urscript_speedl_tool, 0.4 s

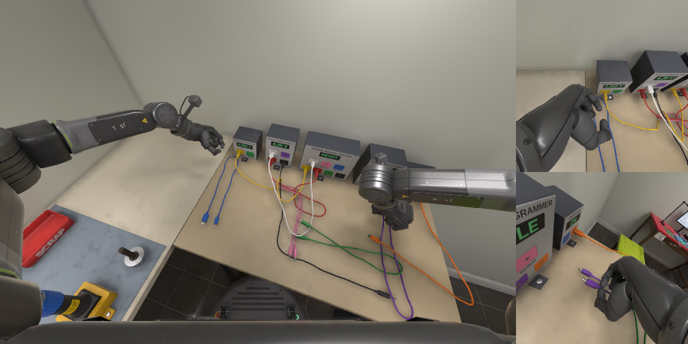R 399 551 250, 8 99 12, 94 -3 -35, 0, tips 18 37 106, 20 52 108, 7 43 71, -10 40 62, -22 40 56. L -128 471 459, 57 74 -35, -13 -34 -93, 9, tips 18 -30 107, 18 -64 108, 7 -44 75, -10 -40 66, -21 -39 59. Base. Head 0 50. Camera 1384, 0 79 61, 100 0 0

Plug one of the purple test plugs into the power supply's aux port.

speedl(in_tool([0.007, -0.192, -0.073, 0.08, 0.14, -0.51]), a=5) # right
rq_move(255) # right
set_thumb([0.000, 0.000, 0.000]) # right
set_index([0.000, 0.000, 0.000]) # right
set_middle([0.000, 0.000, 0.000]) # right
set_ring([0.000, 0.000, 0.000]) # right
set_little([0.000, 0.000, 0.000]) # right
speedl(in_tool([0.000, 0.000, 0.000, 0.00, 0.00, 0.00]), a=5) # left
rq_move(231) # left
set_thumb([0.000, 0.000, 0.000]) # left
set_index([0.000, 0.000, 0.000]) # left
set_middle([0.000, 0.000, 0.000]) # left
set_ring([0.000, 0.000, 0.000]) # left
set_little([0.000, 0.000, 0.000]) # left
set_base([0.000, 0.000, 0.000])
set_head([0.00, 0.00])
